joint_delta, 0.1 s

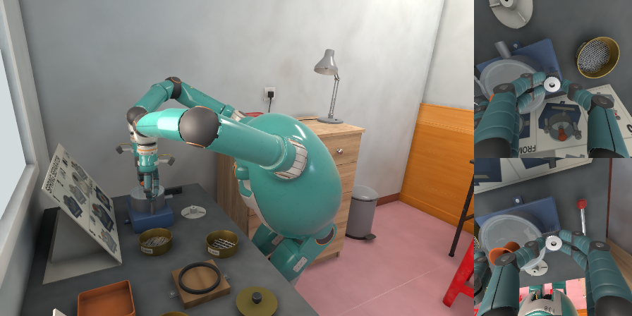R joints 146 56 -108 99 118 -73 155, 511 -94 908, 0 0 -100, -4 -100 0, 20, tips 0 -19 146, 12 17 147, -12 18 147. L joints 140 53 -97 101 -67 78 150, 488 57 909, 0 0 -100, 22 98 0, 22, tips 0 20 145, 12 -19 146, -12 -19 146. Torso joints 354. Base. Camera 500 985 1348, -30 -90 -33, -95 31 2

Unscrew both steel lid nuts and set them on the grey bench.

R500501500501500500500481t500535478i500473485m500472485 L494501510502495506440503t500501499i500497500m500498500 B500500500
